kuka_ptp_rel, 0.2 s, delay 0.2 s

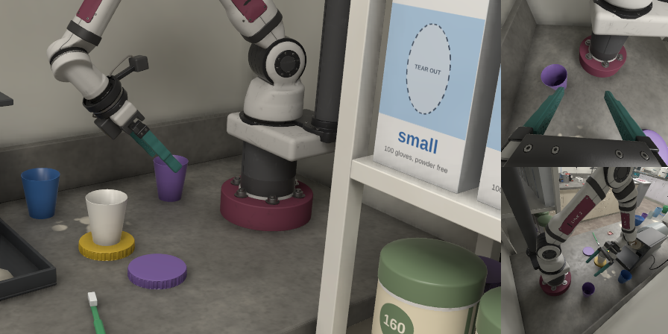R joints 16 33 117 -31 85 -30, 179 -79 116, -67 8 -74, 11 99 1, 80. Camera 859 964 552, -61 -72 -34, -78 63 6

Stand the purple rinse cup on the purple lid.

PTP_REL {A1 -2.97, A2 -1.98, A3 6.62, A4 -6.59, A5 -7.61, A6 -0.31}
GRIP(69.7)
